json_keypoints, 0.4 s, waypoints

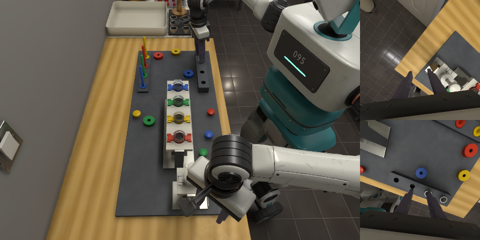R 272 -388 110, -13 2 -99, -11 -99 0, 46. L 548 268 195, 0 0 -100, 47 -88 0, 50. Base. Camera 691 401 777, -23 -57 -79, -93 36 2
{"right": {"points": [288.3, -389.9, 229.1, 275.9, -355.1, 110.3, 268.9, -420.3, 110.0]}, "left": {"points": [548.1, 268.0, 315.3, 564.1, 236.8, 195.3, 531.2, 298.7, 195.3]}, "base": [0.0, 0.0, 0.000]}

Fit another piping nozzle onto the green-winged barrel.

{"right": {"points": [267.6, -422.1, 203.5, 252.8, -388.2, 84.8, 247.3, -453.5, 84.9]}, "left": {"points": [548.3, 267.9, 315.3, 564.3, 236.9, 195.3, 531.4, 298.7, 195.4]}}
